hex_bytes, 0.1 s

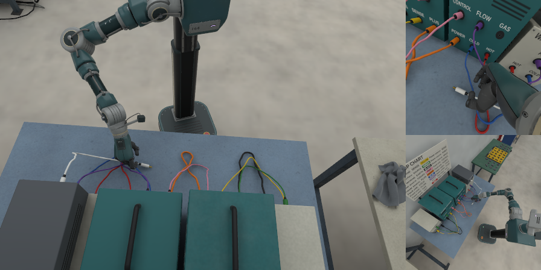R -193 1034 445, 30 95 0, 2 -1 -100, 14, tips 17 26 106, 17 67 108, 7 44 74, -10 40 66, -21 39 60. Base. Camera 1108, 7 87 49, 100 -8 0

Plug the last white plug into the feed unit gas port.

800800800800800800DAB800800800800800800800800800800800800800800800800800800
